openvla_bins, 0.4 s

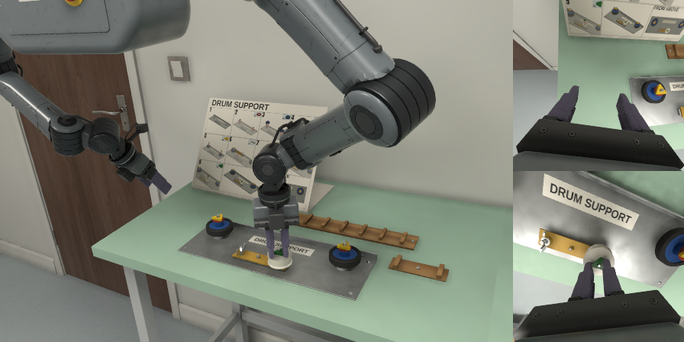R 48 175 997, 8 92 39, 100 -8 -2, 20. L -268 36 1209, 44 57 69, 73 21 -64, 70. Base. Camera 608, -8 -92 -39

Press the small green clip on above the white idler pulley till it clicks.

129 136 132 128 128 128 26 128 128 128 128 128 128 190 128 128 128
